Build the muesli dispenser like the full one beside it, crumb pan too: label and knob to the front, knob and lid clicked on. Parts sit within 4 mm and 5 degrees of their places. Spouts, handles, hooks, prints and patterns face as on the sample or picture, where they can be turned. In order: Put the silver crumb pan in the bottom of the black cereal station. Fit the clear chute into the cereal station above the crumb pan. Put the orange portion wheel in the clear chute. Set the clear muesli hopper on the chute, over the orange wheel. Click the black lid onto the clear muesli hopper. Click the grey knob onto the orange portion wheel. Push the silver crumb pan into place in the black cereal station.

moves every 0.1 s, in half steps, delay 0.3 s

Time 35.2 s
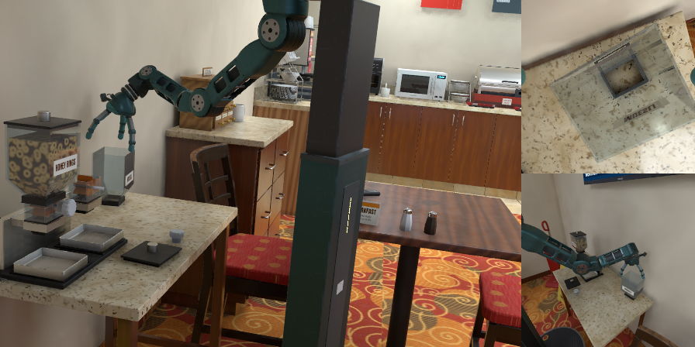C513 R384591731480598501587518546148t500417652i572542653m428542653e462547698

hold
R500504500t500503500i498499500m502499500
R500526500t500505500i496498500m504498500
R498550499499502502500t500505500i496498500m504498500
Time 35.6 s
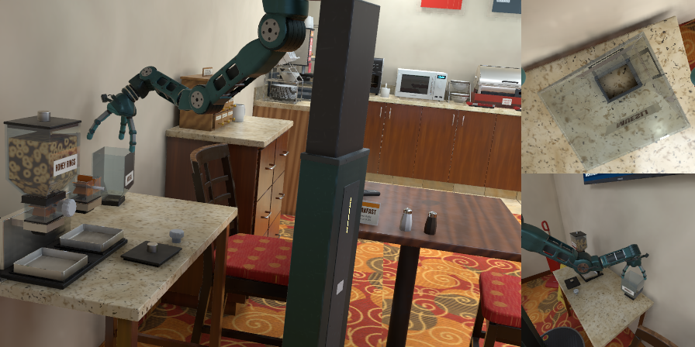C513 R384590732480598501587518546148t500417652i572542653m428542653e462546699

R498560499t500504500i496498500m504498500
R500556500t500503500i497498500m504498500
R502542501t500502500i497498500m503498500
R500528500t500502500i497498500m503498500
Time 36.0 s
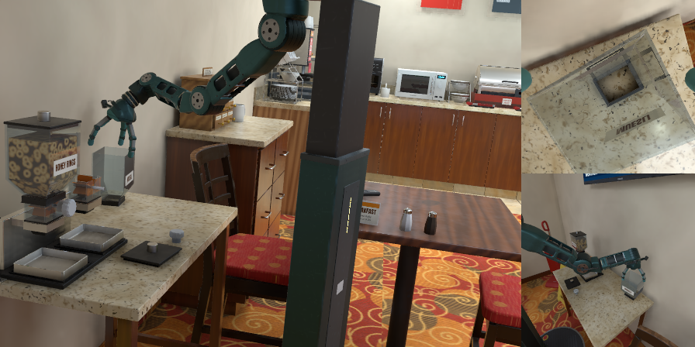C513 R384599731479598501587518545139t500423653i567539653m433539653e463547698

R500512500t500503500i497498500m499501500
Rt500503500i497498500
Rt500498500i497498500
Rt500502501i496498501m505497501
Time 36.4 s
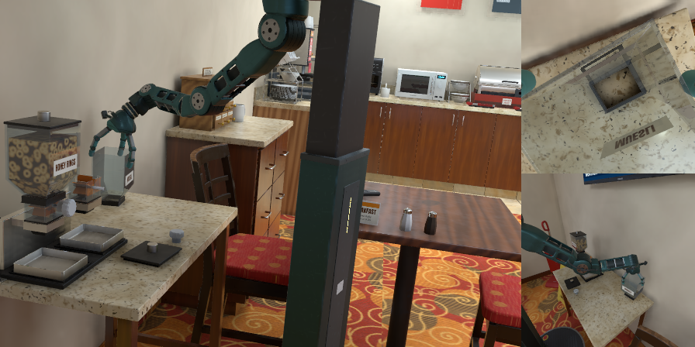C513 R384605732479598501587518545132t500426653i563536653m435538653e463547698

Rt500511502i487493502m516491503
Rt500519502i477487502m525486503
Rt500520502i475485501m526485502
hold
Rt500517501m526485501 B499500500
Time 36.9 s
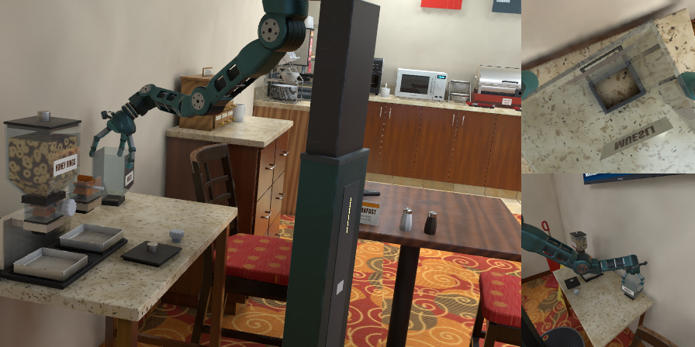C513 R384605732479598501587518545127t500428653i560535653m436537653e463547698

R500502500 B492500500
B479500500
B464500500
B452500500
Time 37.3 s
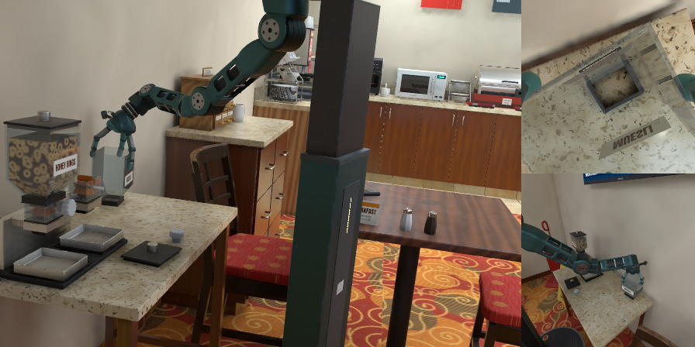C513 R384605731479598501587518545125t500429653i558534654m437537653e464547698

B443500500
Rt500517502i480489500 B438500500
B437500500
B441500500
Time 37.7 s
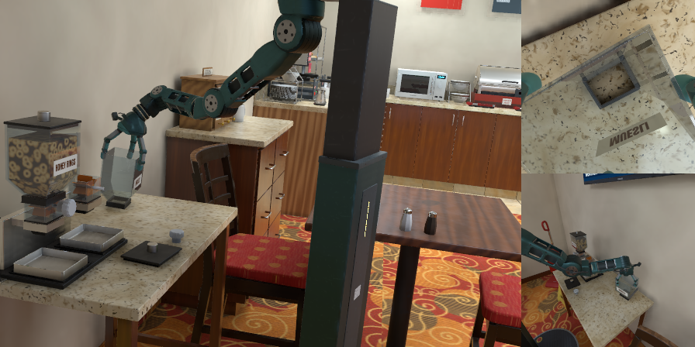C513 R400605722478598501587519545122t500430653i557533654m438536653e480548688

B449500500
B461500500
B475500500
hold
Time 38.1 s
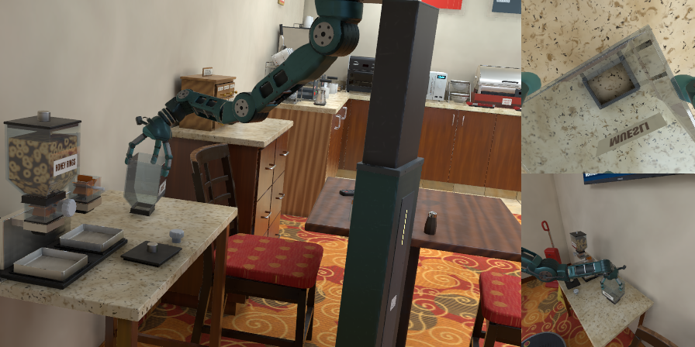C513 R424604709478598501587519545122t500429653i556532654m438536653e501548676

hold
hold
hold
Rt500518502i482490501m524485502
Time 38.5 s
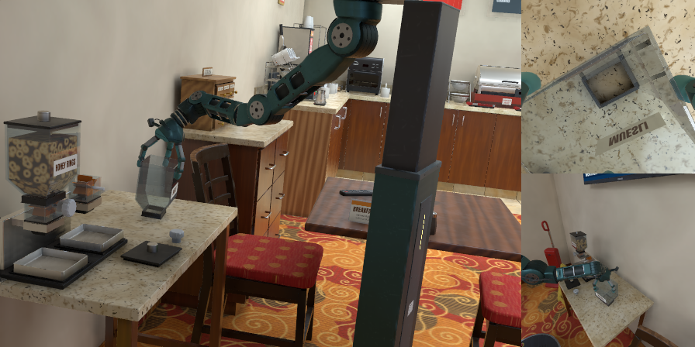C513 R428605706478598501587519545122t500429653i556532654m438536653e507548673

Rm523485502
Rm523485502
Rm523485502
Rm523484502
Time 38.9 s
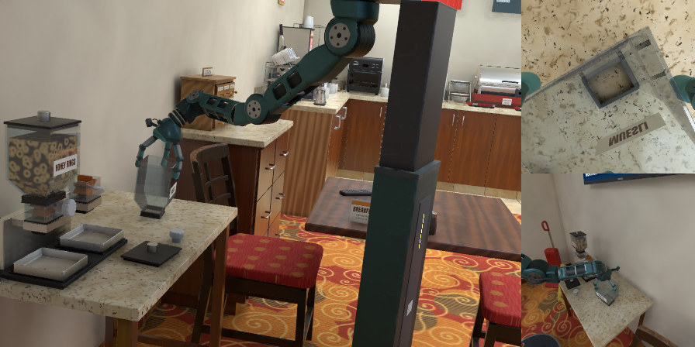C513 R427605706479598501587518545122t500429653i556532654m438536653e506547673

Rm523484502
R500500500m523484502
R499490497m523484501
R496474494i482489500m523484501
R485452478m523484501
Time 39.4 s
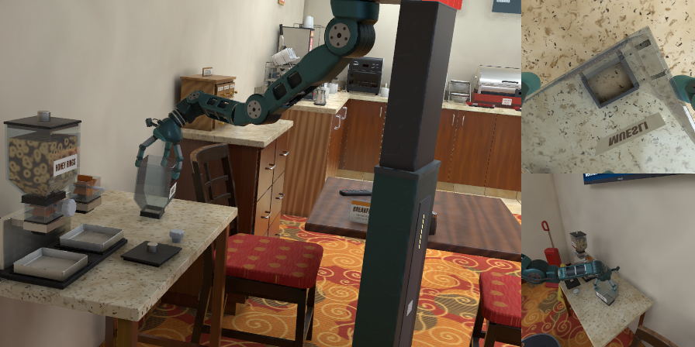C513 R427605706479598501587519545122t500429653i556532654m438536653e506547673

R475434457m523483502
R467422440500502500500m523483501
R462416431500504500500m522483501
R460416428500504500500m522483501
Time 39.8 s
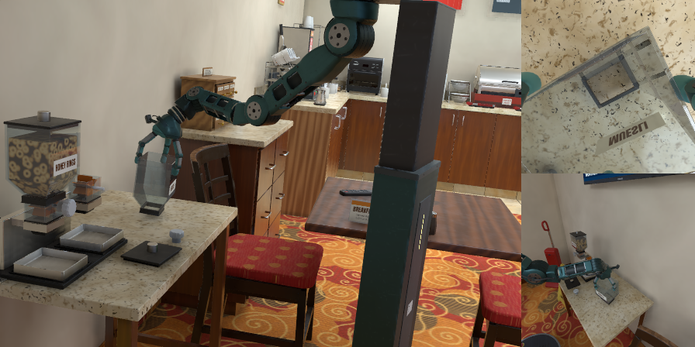C513 R425598704479598501587518545121t500429653i556532654m438536654e505548671

R460418428500504500500i482489500m522483501
R461420429500506500500t499518502i482489500m522483501
R461420429500506500500t499518502i482489500m522483501
R461422424499506502500t499518502i482489500m522482501
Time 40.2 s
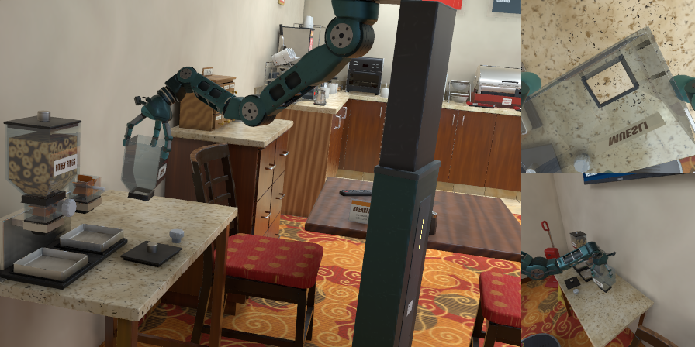C513 R417582689479598502588518543121t500430653i556532654m438536654e499547664

R460424421499506502500t499518502i482489500m522482501
R462432418500506500500t499518502i482489500m522482501
R461434413500506500500t499518502i482489500m522482501
R462444407500506500500t499518502i482489500m522482501
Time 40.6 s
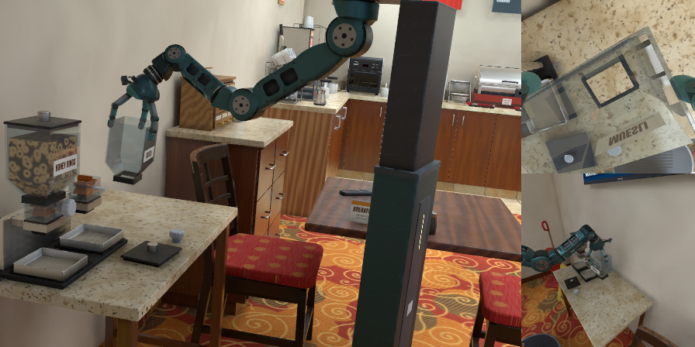C513 R408564672479598503590518539121t500430653i556532654m438536654e492541657

R463450405500506500500t499518502i482489500m522482501
R465464400500504500500t499518502i482489500m522482501
R465474395499504502500t499518502i482489500m522481501
R466486393500506500500t499518502i482489500m522481501
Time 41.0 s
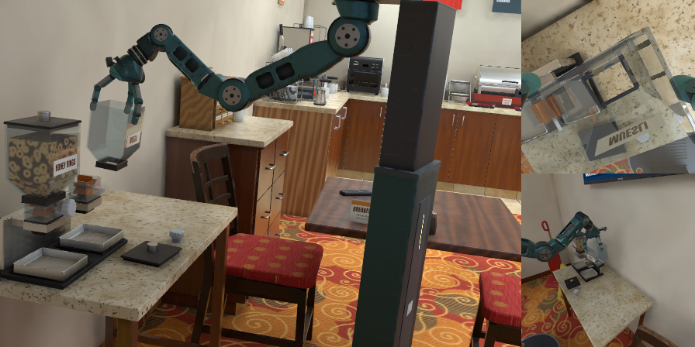C513 R401554656480598504592518535121t500430653i556532654m438536654e484533647

R469492397t499518502i482489500m521481501
R475504413500504500500t499518502i483489500m521481501
R483512438t499518502i483489500m521481501
R490512467t499518502i483489500m522481501
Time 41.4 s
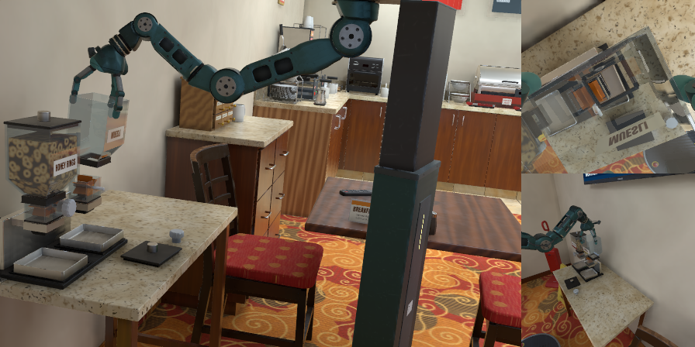C513 R393549631480598505593517531121t500430653i556532654m438536654e479527634

Rt499518502m522481501
Rt499518502i483489500m522481501
Rt499518502i483489500m522481501
Rt499518502i483490500m522480501
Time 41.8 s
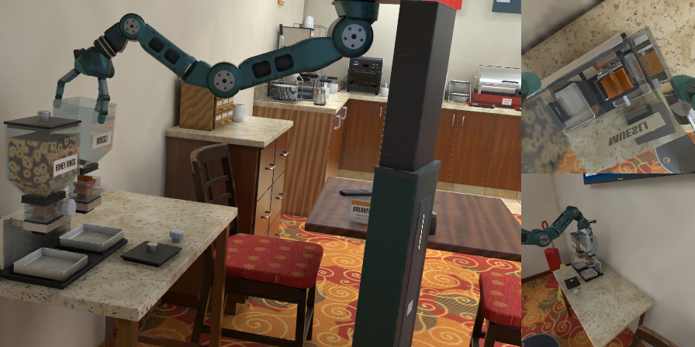C513 R391552623481598505594517530121t500430653i556532654m438536654e479525629

R501498498t499518502m522480501
Rt499518502i484490500m522480501
R502502505497500497500t499518502i484490500m522480501
R502506510497500492500t499518502i484490500m522480501
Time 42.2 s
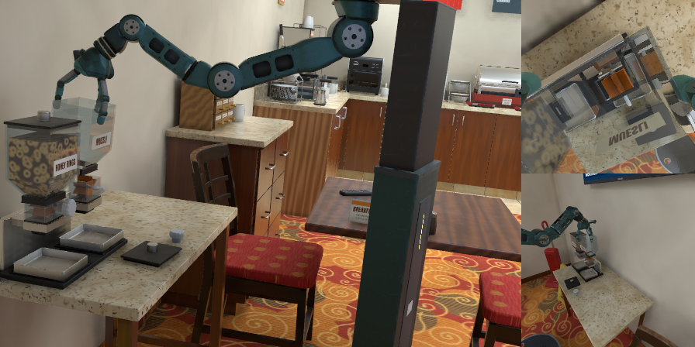C513 R391552623480598505594518530121t500430653i556532654m438536654e479525629

R500512509497500488500t499518502i484490500m522480501
R500514504499500488500t499518502i484490500m522480501
R500516500t499518502i484490500m522480501
R503518499t499518502i484490500m522480501
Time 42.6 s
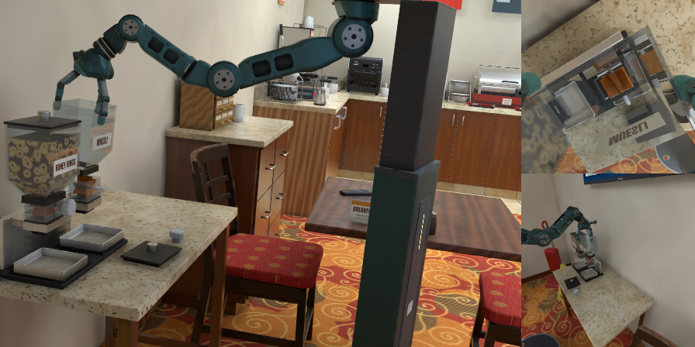C513 R391553624484599503594514530121t500430653i556532654m438536654e477523630

R503518499t499518502i484490500m522480501
R502516501t499518502i485490500m522480501
R500514500498500499500t499518502i485490500m522479501
R500512500t499518502i485490500m522479501
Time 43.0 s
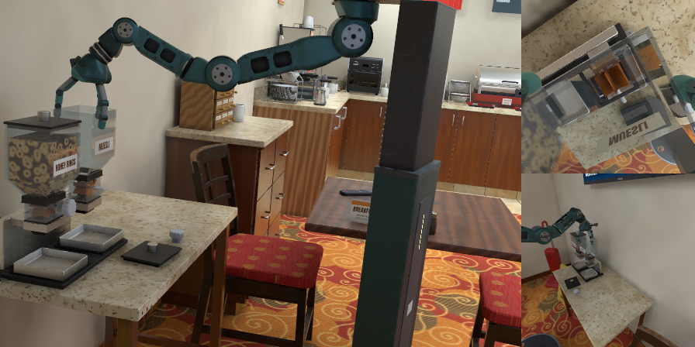C513 R391557624488599503595510530121t500430653i556532654m438536654e477522630

Rt499518502i485490500m522479501
Rt499519502i485490500m522479501
Rt499519502i485490500m521479501
Rt499519502i485490500m522479501
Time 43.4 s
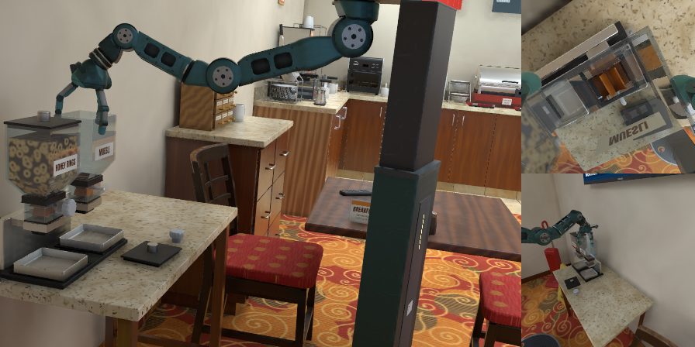C513 R391560624488599502595510530122t500430653i556532654m438536654e478523630

R500502500t499513502i490493501m516487502
Rt500504501i497498501m504496501
Rt500499500i501500500m499500500
Rt500499500i501501500m499501500
Rt500499500i501501500m499501500
Rt500499500i502501500m498501500
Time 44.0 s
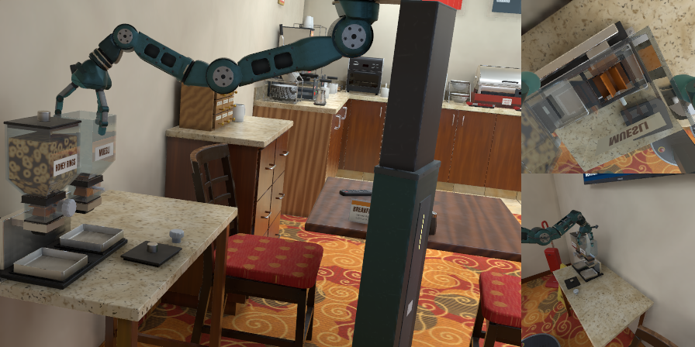C513 R391560624488599502595510530126t500427653i558533654m436537653e478523630

Rt500494500i507504500m494503500
Rt500491500i512507499m492504499
Rt500491500
Rt500496500i506504499
Rm499500500
Rt500501500i502501499
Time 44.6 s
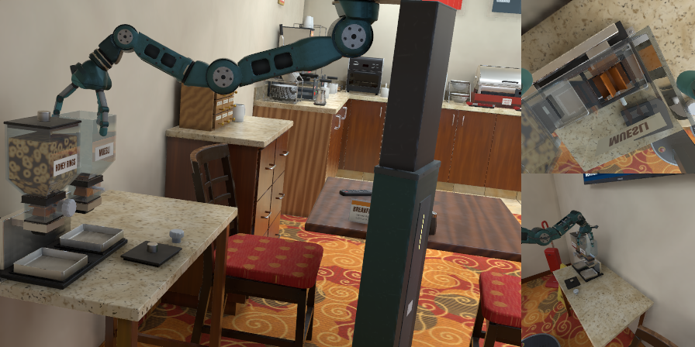C513 R391560624488599502595510530144t500419653i567539654m429541653e478523630

hold
hold
R500478500t500504500i497498500m503498500
R500454500t500509500i492496500m508496500
R502432501t500512500i490494500m510494500
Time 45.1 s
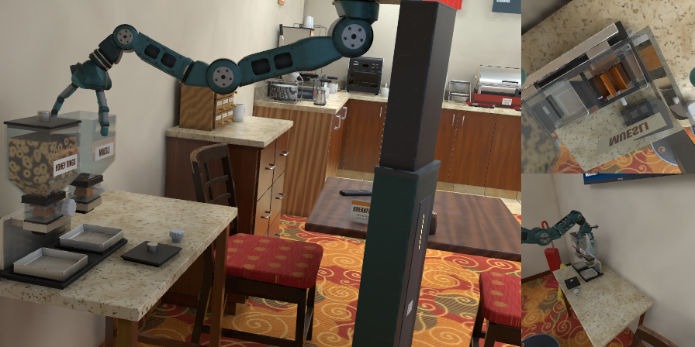C513 R391560624488599502595510530148t500417653i572541652m428542653e478523630

R504428500t500509500i490494500m510495500
R520444498t500506500i490494500m509495500
R542468494t500504500i490494500m510494500
R565490491502498501500t500505500i490494500m510495500
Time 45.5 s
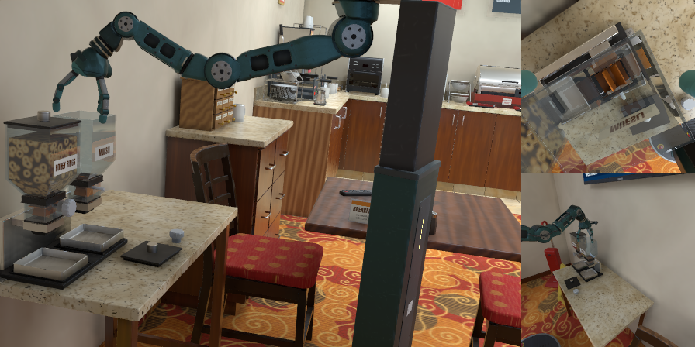C513 R391548624488599502595511530125t500429653i561535653m438536653e476518630

R581498490504494502500t500507500i490494500m510494500
R595504487504492502500t500508500i490494500m510494500
R600508487504492502500t500508500i490494500m510494500
R593518486504492502500t500508500i490494500m510494500
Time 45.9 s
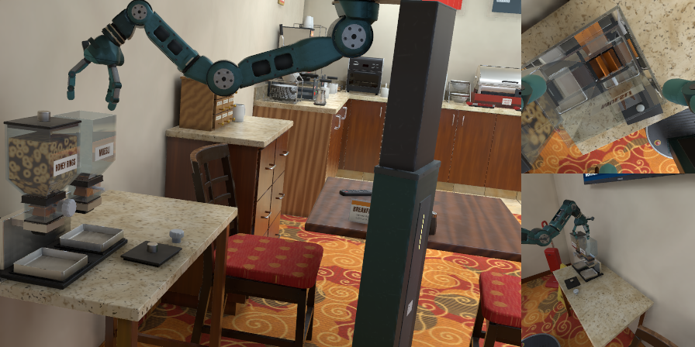C513 R403544622487599503594512531102t500436653i548528653m450529653e480529629

R582532488504490500500t500509500i490494500m510494500
R573550488504488500500t500509500i489494500m511494500
R564568489504488502500t500510500i495497500m510495500
R553584488504488502500t500512500i495497500m505497500
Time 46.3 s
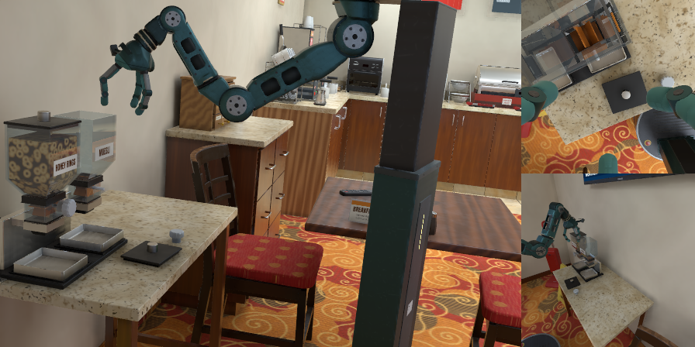C513 R424548620484599505591513539073t500449653i535520653m464521653e489543627

R544596489505488502500t500512500m503498500
R533604488505486504500t500503499i495497499m505497499
R524610491505486504500t500513496i482489493m518489493
R514612493505486504500t500505500i500500499m500500499
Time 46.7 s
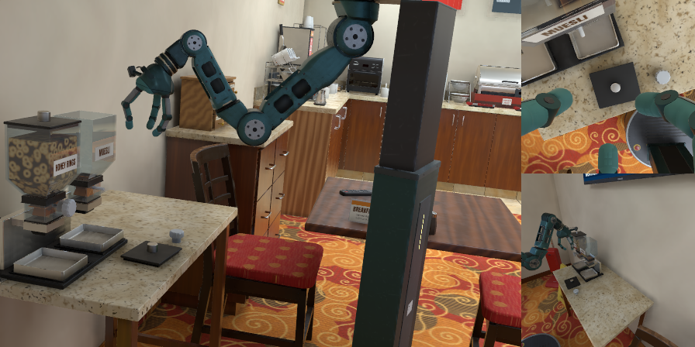C513 R433564618482598506588514546054t500461653i529517653m471517653e504558627

R509612493505486504500t500511498i491495497m508495497
R509610493505486504500t500498501i509505503m491505503
R509610493505488504500t500497501
R507608494504488506500
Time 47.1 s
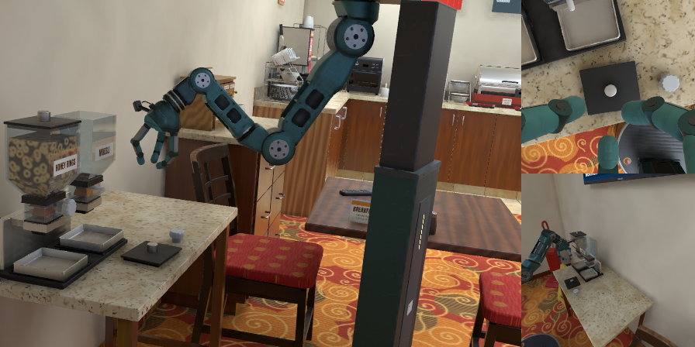C513 R437587616478597508582514555036t500470651i521512650m479512650e519568628

R507608494504488506500
R506604496505490504500
R504596495503490503500
R503576497501492503500
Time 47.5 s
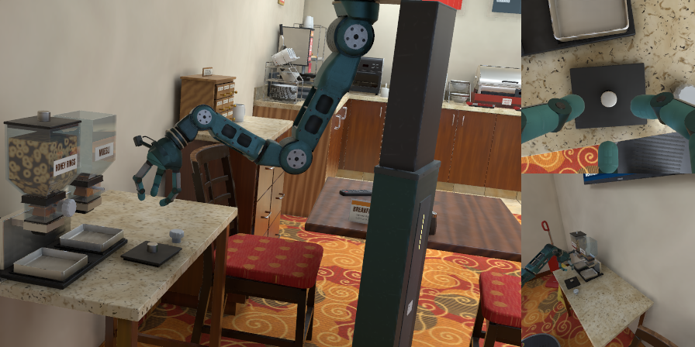C513 R438609615474596509577515563047t500468652i527516652m473516652e530573629

R503554499501496503500
R500528500
hold
hold
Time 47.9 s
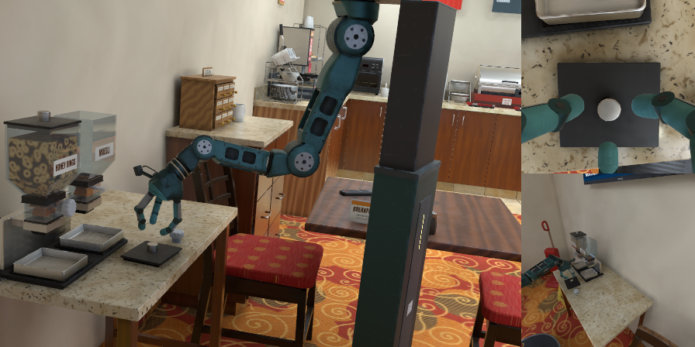C513 R439626614472596509573515567048t500468652i528516652m473516652e533574630

hold
hold
R502518501t500502500i498499500m502499500
R502534501t500505500i496498500m504498500
R502544501
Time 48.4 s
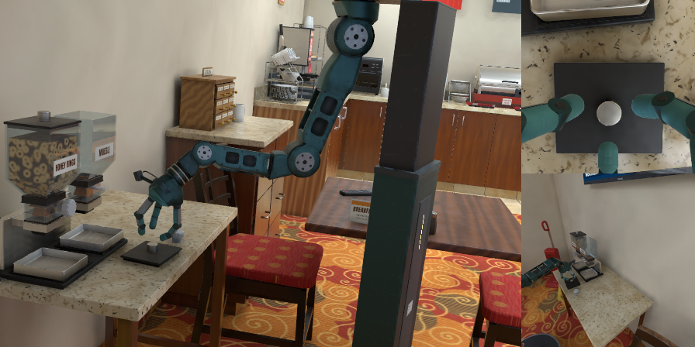C513 R439627614471595509573515567048t500468652i528516652m473516652e533574630

R499538502t500505500i496498500m504498500
R500530500t500505500i496498500m504498500
R500518500t500505500i496498500m504498500
Rt500505500i496498500m504498500
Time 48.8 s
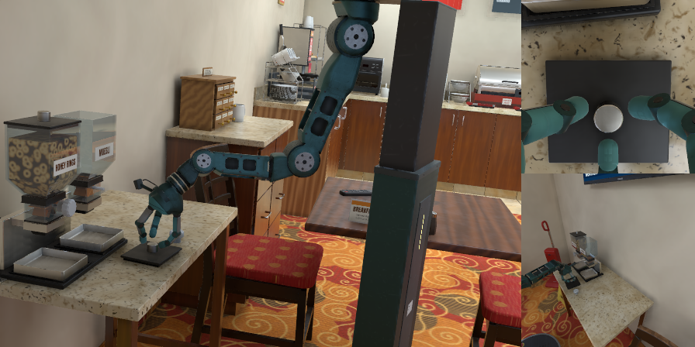C513 R439635614472595509573515567038t500473652i524514652m476514652e533574630

R500502500t500505500i496498500m504498500
Rt500505500i496498500m504498500
Rt500499500i496498500m499500500
Rt500506497i493496496m508496496
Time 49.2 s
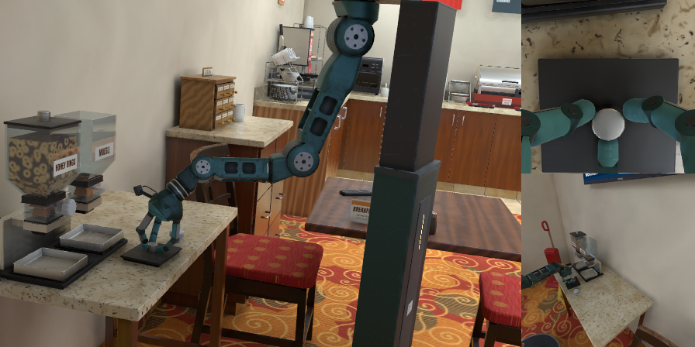C513 R439637614472595509573515567028t500479652i519511652m481511652e533574630

Rt500519490i478487486m523487486
Rt500525486i472484480m529483480
Rt500523488i473485482m528484482
R500496500
R500478500
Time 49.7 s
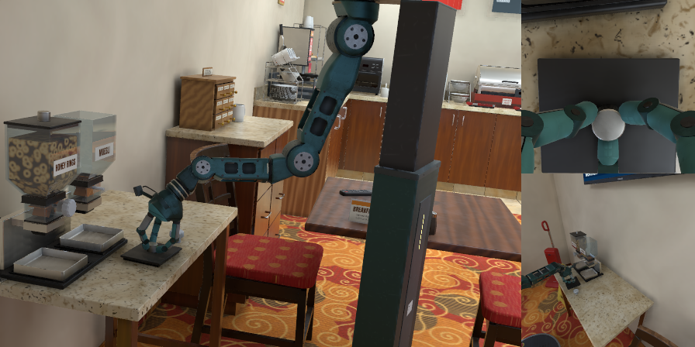C513 R439637614472595509573515567022t500482651i517510651m483510651e533574630

R500456500
R499428502
R499406502501498498500
R497390501t500525485i470483478m530482478
